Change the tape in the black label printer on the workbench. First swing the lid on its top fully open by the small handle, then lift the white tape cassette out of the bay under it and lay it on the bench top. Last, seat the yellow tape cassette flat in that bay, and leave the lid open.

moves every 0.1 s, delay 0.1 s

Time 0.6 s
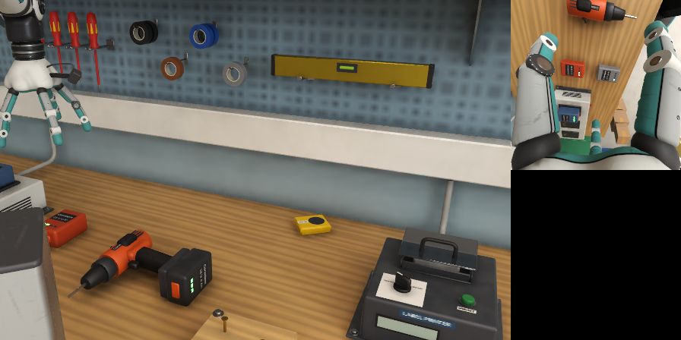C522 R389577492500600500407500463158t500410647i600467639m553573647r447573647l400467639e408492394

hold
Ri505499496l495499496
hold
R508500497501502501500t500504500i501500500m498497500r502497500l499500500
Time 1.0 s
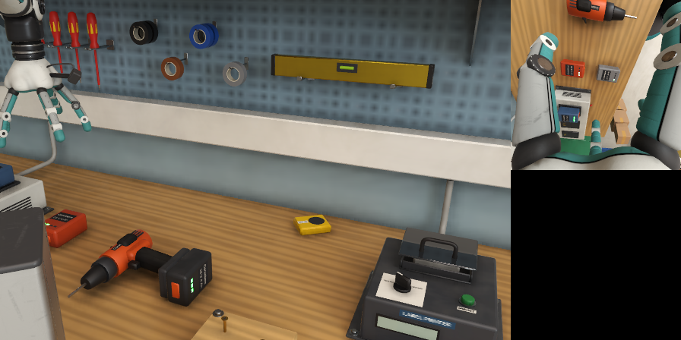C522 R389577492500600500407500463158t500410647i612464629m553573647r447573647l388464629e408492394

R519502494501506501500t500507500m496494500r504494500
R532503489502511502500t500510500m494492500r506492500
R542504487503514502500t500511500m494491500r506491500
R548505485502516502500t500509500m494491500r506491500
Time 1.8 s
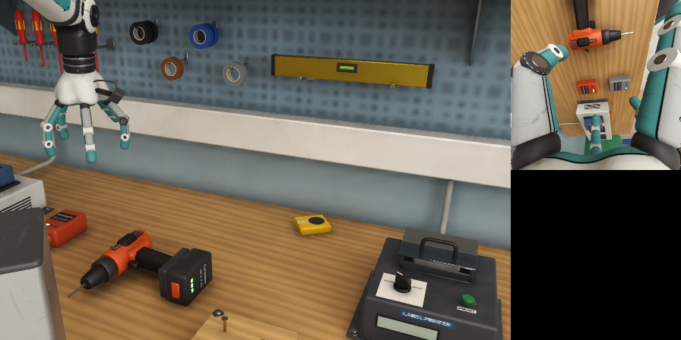C522 R420581483495600508400495499123t500428647i613464629m540555647r460555647l387464629e417487381

R549506484502517502500t500507500m493491500r507491500
R549506484503517502500t500508500m493491500r507491500
R549506484503516502500t500508500m493491500r507491500
R549506484503516502500t500509500m493490500r507490500
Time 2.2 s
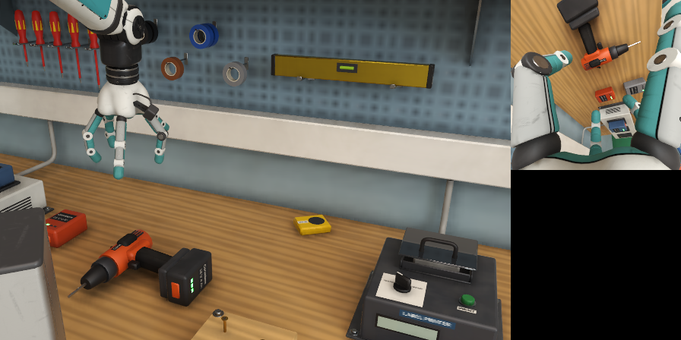C522 R439584477493599512403490522103t500435647i613464629m533546647r467546647l387464629e420486378

R549506485503517502500t500509500m493490500r507490500
R549507485502517502500t500509500m493490500r507490500
R548507484502516502500t500509500m493490500r507490500
R548506484503516502500t500510500m493490500r507490500
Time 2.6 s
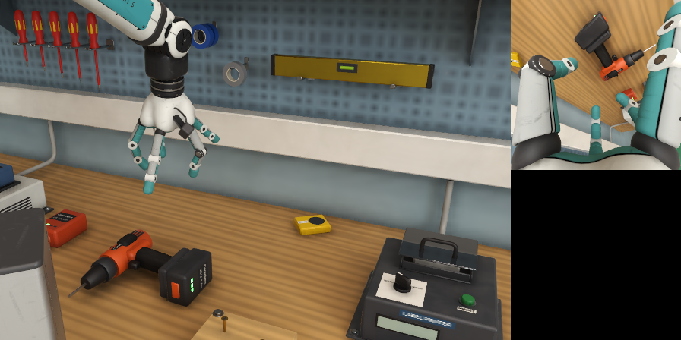C522 R464588470493598519414484548075t500447647i613464629m524534647r476534647l387464629e425486376

R548506484503517502500t500511500m496495500r504495500
R548507485502517502500t500511499m496495499r504495499
R548507485502517502500t500511499m497496499r503496499
R548506485503517502500t500511500
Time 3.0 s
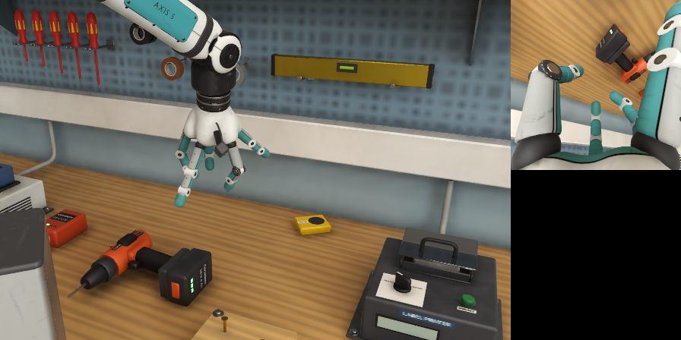C522 R486591464494597524430479568054t500460647i613464629m519526647r481526647l387464629e432487377

R548506485503517502500t500503499m498497499r502497499
R548506485502517502500t500512495i498500502m492489495r508489495l502500502
R547507485502516501500t500501500i500499500m500500501r500500501l500499500
R547507485503516501500t500502501m501502501r499502501
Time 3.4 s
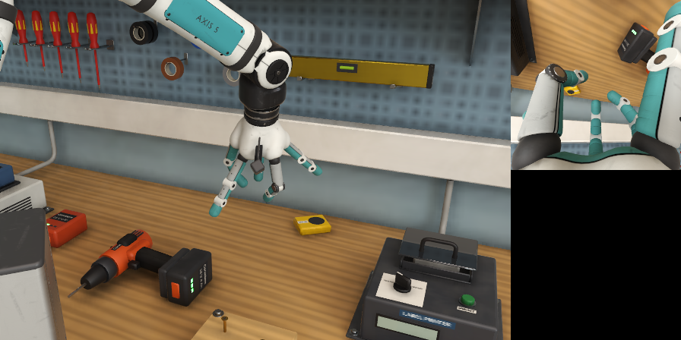C522 R508594457497596529451473583035t500471644i612464630m514519644r486519644l388464630e441490379

R547506484503517502500t500499503i501500499l499500499
R548506484503517502500t500506498i499501501m497496498r503496498l501501501
R547506485503517502500t500501500i501500499m501501500r499501500l499500499
R547506485502517502500
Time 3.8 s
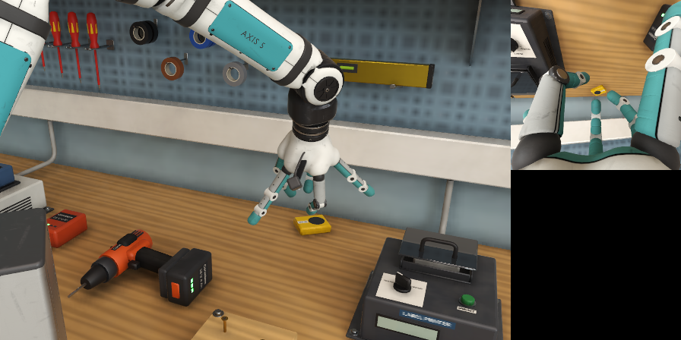C522 R527596452501594533471469590040t500472646i611464631m516522646r484522646l389464631e449494380

R547506485502517502500i503499497l497499497
R547507485503517502500t500499501
R546506486503517502500
R546506485503516502500
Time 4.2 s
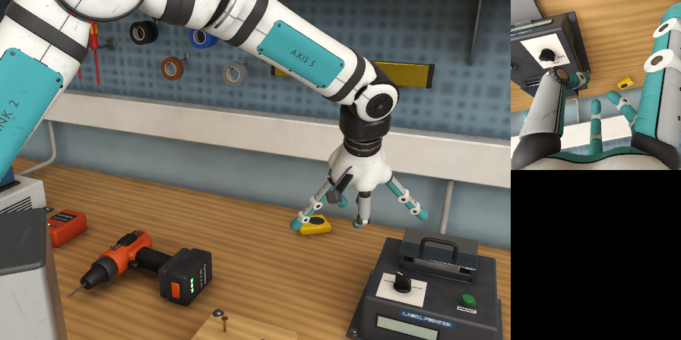C522 R551600444507593536501464593041t500471646i611464631m517523646r483523646l389464631e464502381

R546506485503516502500
R546506486503517501500
R544506487502516501500
R536505488502513501500
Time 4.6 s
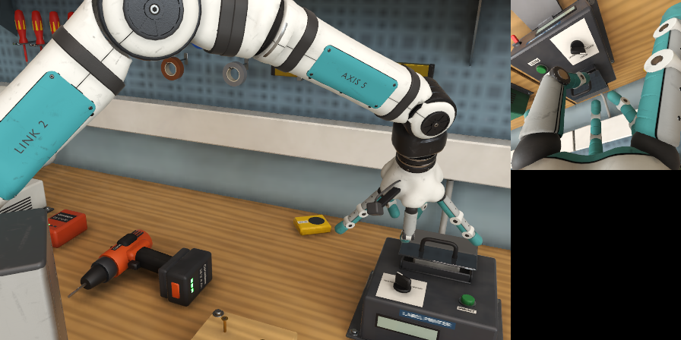C522 R573603438513592537525461588042t500471647i611464631m517523646r483523646l389464631e476513380

R525503491502510501500
R513500496501506500500
R504499499
hold
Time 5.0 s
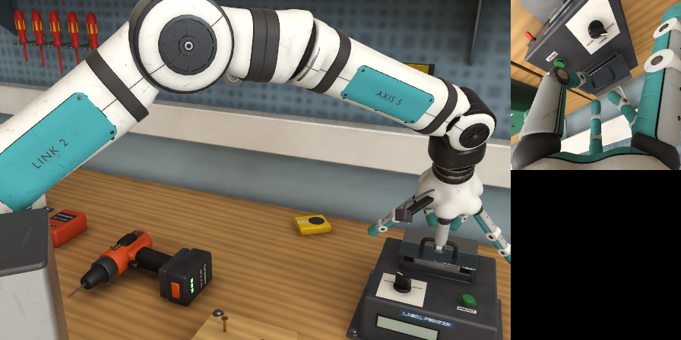C522 R583605435516591537537459584042t500471647i611464631m517523646r483523646l389464631e481517380

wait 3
R498499500
hold
R498498500
hold
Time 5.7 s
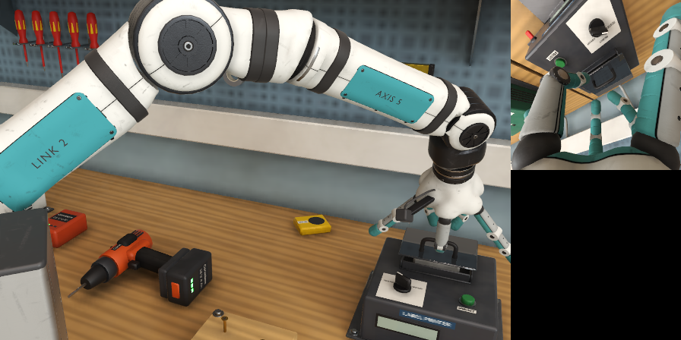C522 R583605435516591537536459584042t500471647i611464631m517523646r483523646l389464631e480517380

hold
R499501501
R501510506
R502520511500499500500
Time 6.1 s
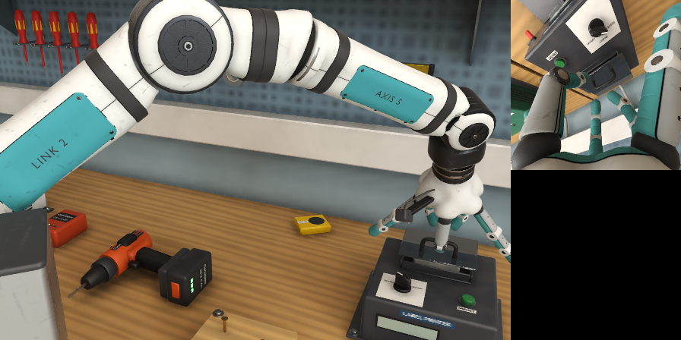C522 R583605435516591537536459584042t500471647i611464631m517523646r483523646l389464631e480517380

R502527510
R501528508
R502521508
R503511511
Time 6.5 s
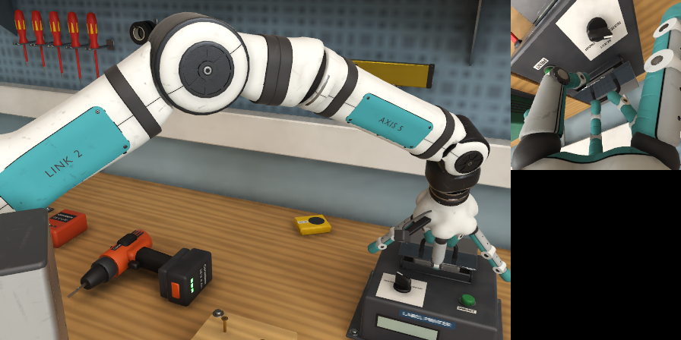C522 R585618440515591537536460584042t500471647i611464631m517523646r483523646l389464631e485525384

R505496515501500499500
R507485519502500498500
R509481524501500496500r499503502
R510483527500500495500m500504502r499504502
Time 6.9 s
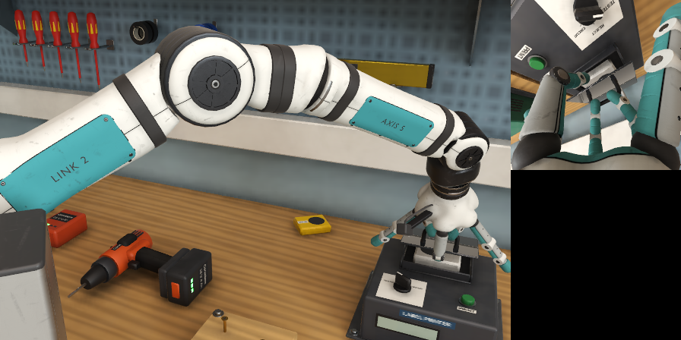C522 R588613448518590539534457584038t500471647i611464631m517521645r484521645l389464631e486528387

R511487529499500493500r499504502
R511490530499500491500m501504502r499504502
R511493530499500491500r499502501
R511497530499500491500r499500500
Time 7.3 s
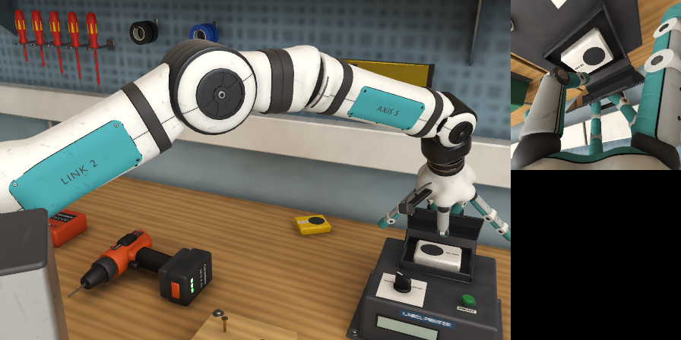C522 R594609461528588538529455584043t500471647i611464631m516524647r483525648l389464631e486533393

R511502529499500491500r500499499
R511506528499500491500
R510510525499500491500m503500501
R508511521499500492500
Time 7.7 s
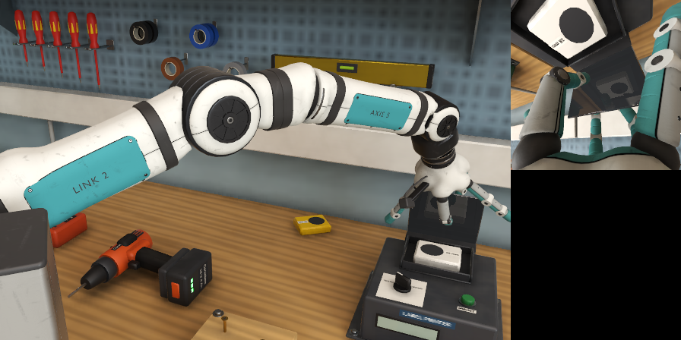C522 R600611473540584537523452585043t500471647i611464631m515526647r483524647l389464631e487543400

R505510516499499494500m504499500
R503509512499499496500m505498500
R502508508499500498500m505498500
R501507505m506497500
